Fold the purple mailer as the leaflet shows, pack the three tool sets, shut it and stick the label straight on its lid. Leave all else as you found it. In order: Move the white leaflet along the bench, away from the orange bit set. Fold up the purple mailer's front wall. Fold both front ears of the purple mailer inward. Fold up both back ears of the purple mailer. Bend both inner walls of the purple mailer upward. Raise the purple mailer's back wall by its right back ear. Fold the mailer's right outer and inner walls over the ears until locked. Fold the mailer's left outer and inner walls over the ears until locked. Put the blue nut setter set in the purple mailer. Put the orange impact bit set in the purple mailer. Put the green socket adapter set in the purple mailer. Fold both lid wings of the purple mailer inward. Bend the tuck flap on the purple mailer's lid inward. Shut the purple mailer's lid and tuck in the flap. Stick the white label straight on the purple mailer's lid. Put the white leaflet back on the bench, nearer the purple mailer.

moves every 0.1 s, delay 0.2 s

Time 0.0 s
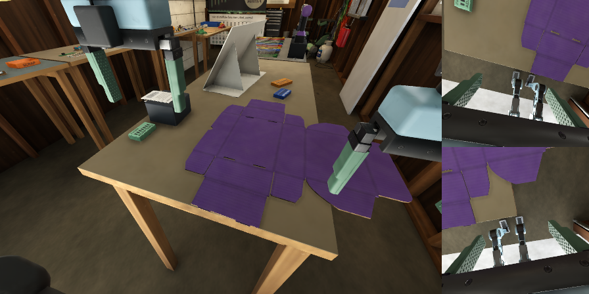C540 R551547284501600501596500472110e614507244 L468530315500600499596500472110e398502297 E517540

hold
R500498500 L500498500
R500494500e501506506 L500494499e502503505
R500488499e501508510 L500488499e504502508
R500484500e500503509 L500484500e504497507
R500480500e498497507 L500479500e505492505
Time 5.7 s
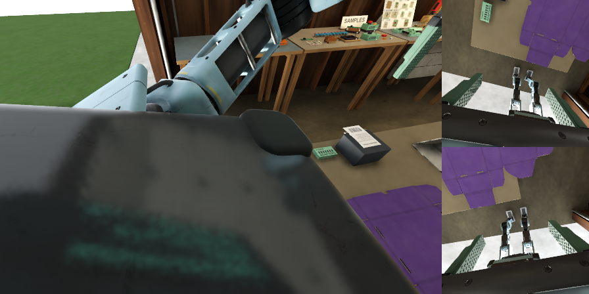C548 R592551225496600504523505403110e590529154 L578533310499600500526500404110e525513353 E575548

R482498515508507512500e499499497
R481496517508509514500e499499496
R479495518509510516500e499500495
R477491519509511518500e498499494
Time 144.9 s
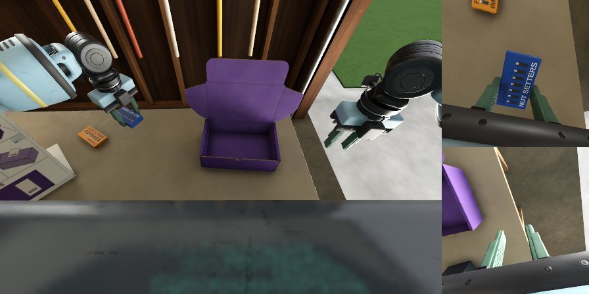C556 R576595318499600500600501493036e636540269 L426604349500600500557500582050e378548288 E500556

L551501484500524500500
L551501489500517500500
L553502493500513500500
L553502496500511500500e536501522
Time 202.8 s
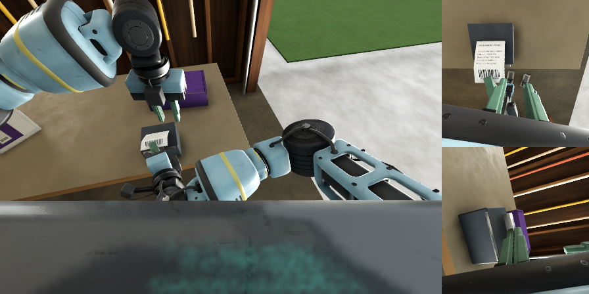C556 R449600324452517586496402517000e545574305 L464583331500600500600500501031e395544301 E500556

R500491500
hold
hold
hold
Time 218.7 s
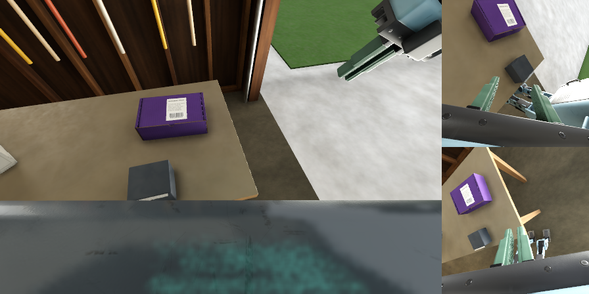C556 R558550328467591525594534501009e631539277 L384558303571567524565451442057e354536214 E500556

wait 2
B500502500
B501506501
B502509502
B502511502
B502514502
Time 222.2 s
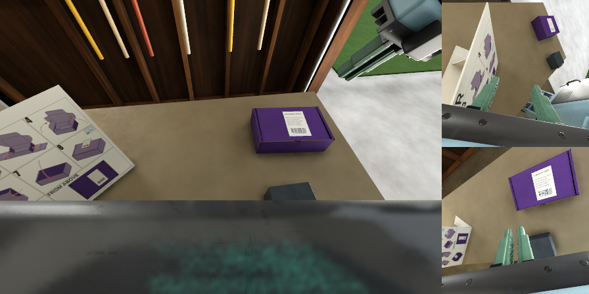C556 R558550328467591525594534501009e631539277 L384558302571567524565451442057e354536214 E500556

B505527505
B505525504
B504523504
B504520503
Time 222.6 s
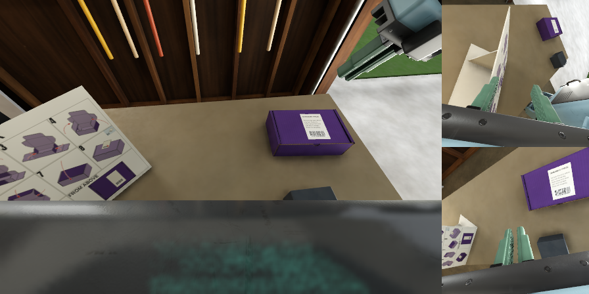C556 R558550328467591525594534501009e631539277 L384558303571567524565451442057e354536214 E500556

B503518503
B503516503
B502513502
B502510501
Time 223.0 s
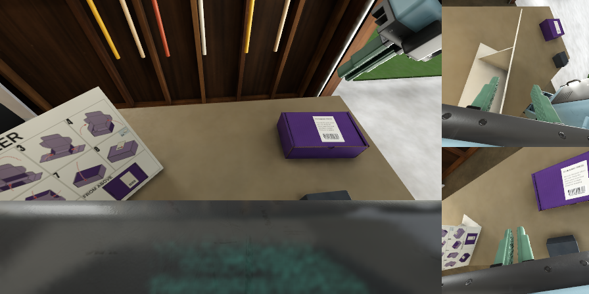C556 R558550328467591525594534501009e631539277 L384558303571567524565451442057e354536214 E500556

B501507501
B501504501
hold
hold
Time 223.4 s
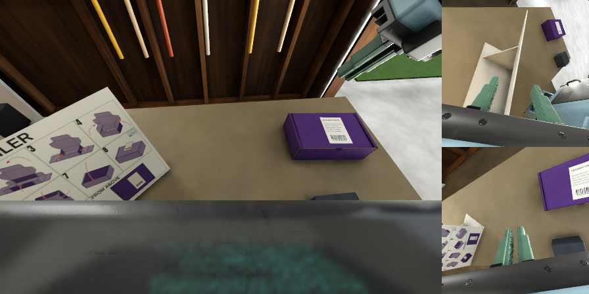C556 R558550328467591525594534501009e631539277 L384558303571567524565451442057e354536214 E500556

L503502501
L517514504
L531527508
L532529508
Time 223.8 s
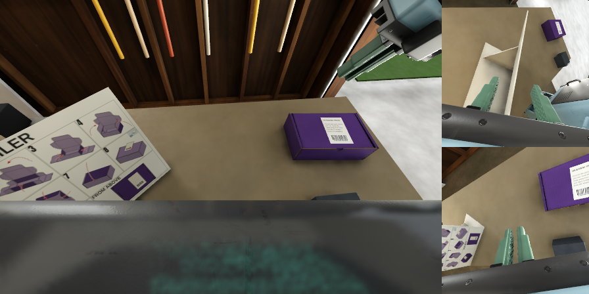C556 R558550328467591525594534501009e631539277 L385559303571567524565451442057e354536214 E500556

L526524508
L522521507
L520519506
L513512504
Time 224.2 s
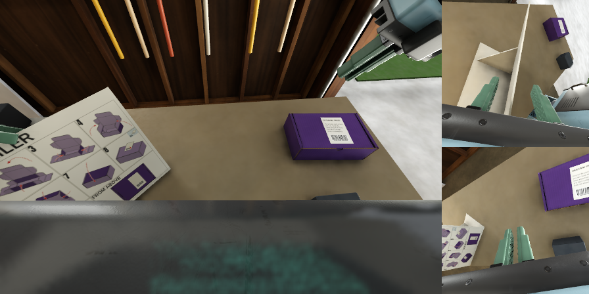C556 R558550328467591525594534501009e631539277 L396568306571567524565451442057e353536216 E500556

hold
hold
hold
hold
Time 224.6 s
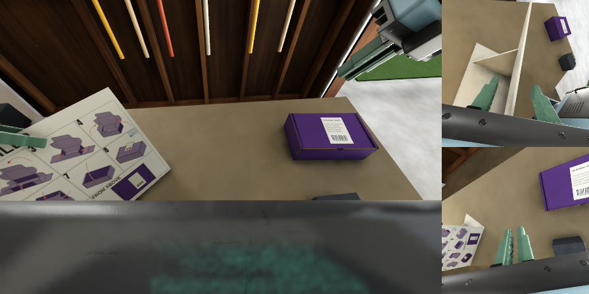C556 R558550328467591525594534501009e631539277 L402575308571567524565451442057e353537219 E500556

hold
L499500501
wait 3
L500500500500500500460
L500500500500500500460
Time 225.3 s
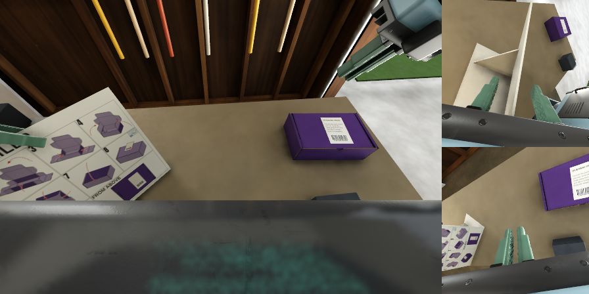C556 R558550328467591525594534501009e631539277 L402575308571567524566451442057e353537219 E500556

L500500500500500500460
L500500500500500500468
hold
hold
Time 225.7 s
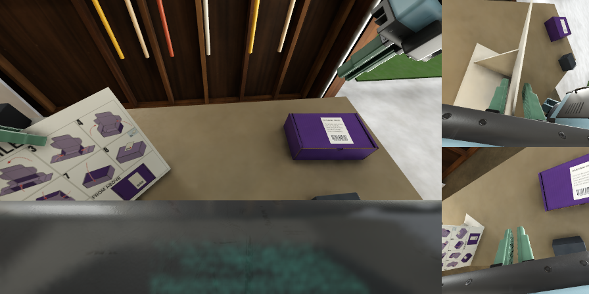C556 R558550328467591525594534501009e631539277 L402575308571567524566451442018e353537219 E500556

hold
hold
hold
L500486500
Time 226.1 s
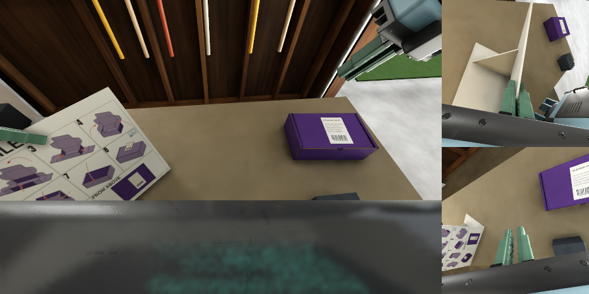C556 R558550328467591525594534501009e631539277 L402575308571566523565450443003e353537219 E500556

L503473501501501502500
L517471501500506501500
L534478502500513499500
L548487503500518498500
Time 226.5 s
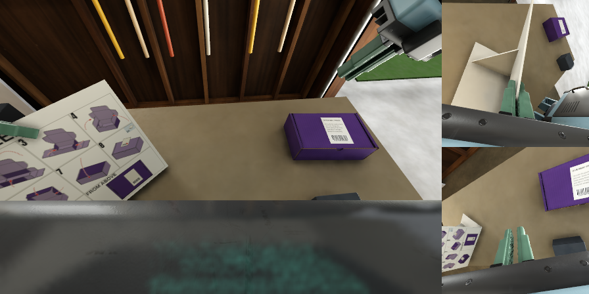C556 R558549328467591525594534501009e631539277 L403568308570568523565452441003e353537219 E500556

L555495503500521499500
L558499502500522500500
L558499502500522500500
L557500502499522499500e516508561
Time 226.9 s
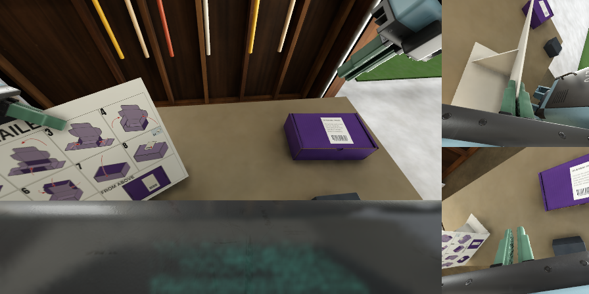C556 R558550328467591525594534501009e631539277 L424564309574567502546452426003e353540235 E500556

L556500502499522499500e521505560
L556499502500522500500
L556500502500522500500
L551504502499520500500
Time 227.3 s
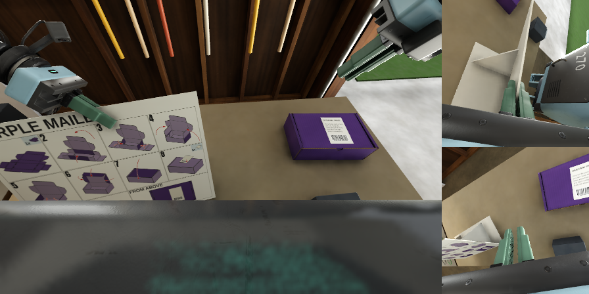C556 R558550328467591525594534501009e631539277 L448564310571567478519452415003e359544261 E500556

L542509501500517500500
L526514500500510500500e521506524
L511517500e507506507
L501519500e500507499
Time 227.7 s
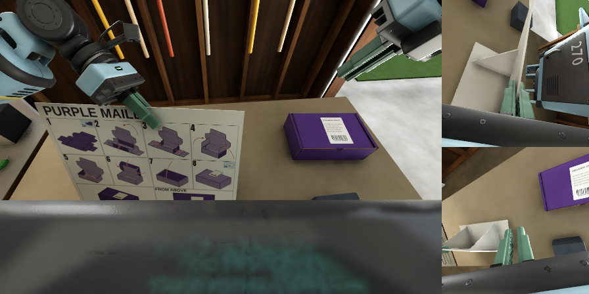C556 R558550328467591525594534501009e630539277 L466566311562568460497452412003e374547284 E500556

L499519499500500500500e499507498
L499513500e499505499
Le500501500
L500502499500500501500
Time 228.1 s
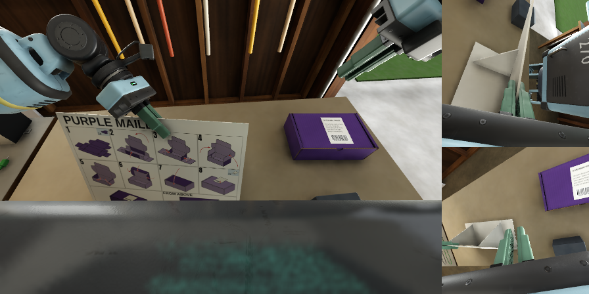C556 R558550328467591525594534501009e631538277 L469574311562567458493452413003e376550286 E500556

L500501499
L500502499501500501537
hold
hold
hold
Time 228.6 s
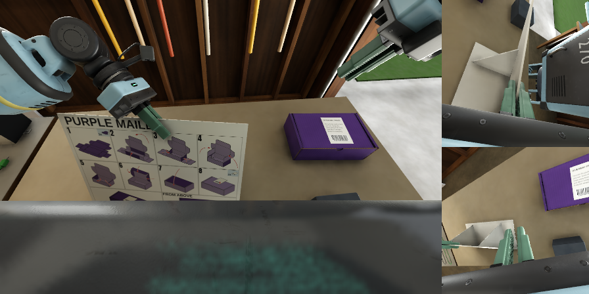C556 R558550328467591525594534501009e631539277 L469574311562566458493451413003e376550286 E500556

hold
hold
hold
hold
L500500500500500500500
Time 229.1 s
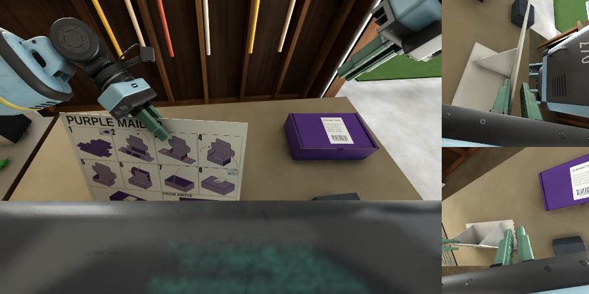C556 R558550328467591525594534501009e631539277 L469575310561567458494451413026e376550286 E500556

hold
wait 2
L486485510
L473470519
L468463522
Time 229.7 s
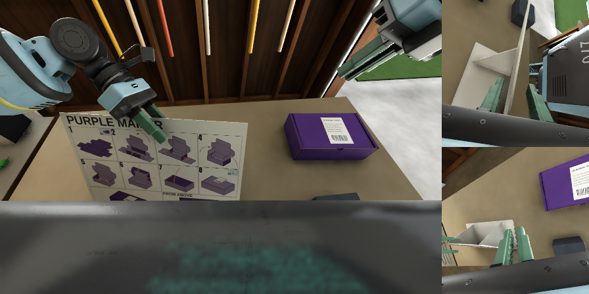C556 R558549328467591525594534501009e631539277 L469575310561567458494451413040e376550286 E500556

L469463521
L472461520e502481503
L476462517e503481504
L485475510
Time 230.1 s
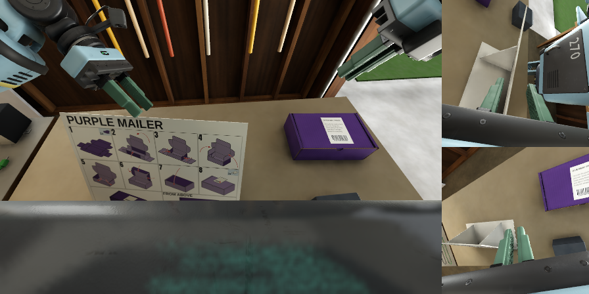C556 R558549328467591525594534501009e631539277 L456560319562567458493452413040e375545285 E500556

hold
hold
hold
hold
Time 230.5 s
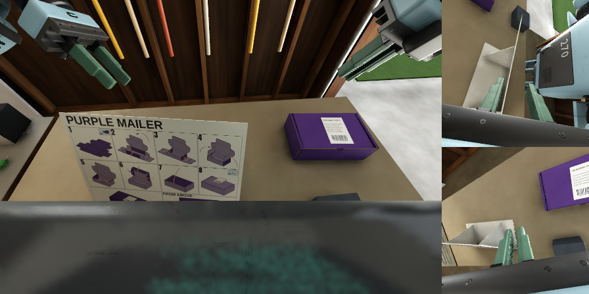C556 R558549328467591525594534501009e631539277 L449550323561567458493452413040e376540286 E500556

hold
L501501501
hold
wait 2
R500500500500500500540
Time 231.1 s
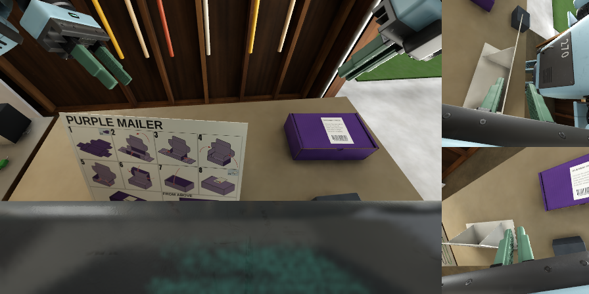C556 R558549328467591525594534501009e631538277 L450550323561567458493452413040e376540287 E500556

R500500500500500500540
R500500500500500500533
hold
hold
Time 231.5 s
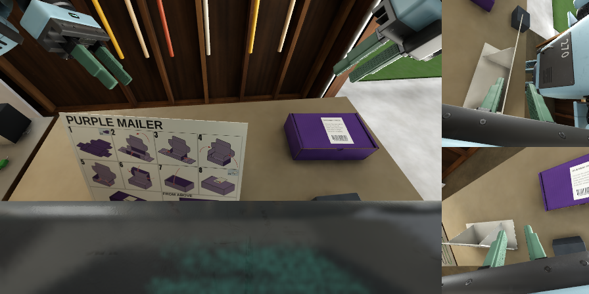C556 R558549328467591525594534501031e631538277 L450550324561567458493452413040e376540287 E500556

hold
hold
hold
hold
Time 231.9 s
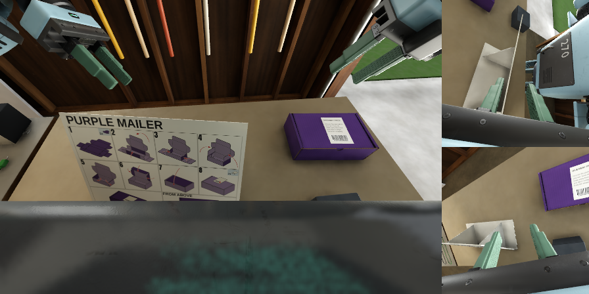C556 R558549328467591525594534501050e631538277 L450550324561567458493452413040e376540286 E500556

hold
hold
hold
hold
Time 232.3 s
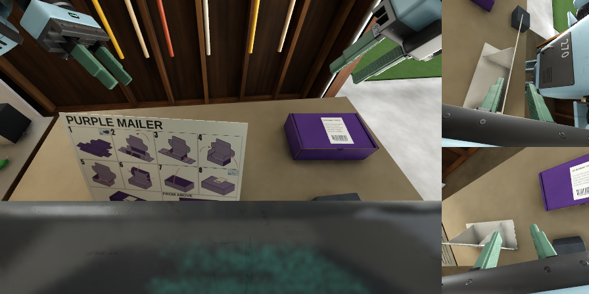C556 R558549328467591525594534501050e631538277 L450550324561567458493452413040e376540286 E500556

done
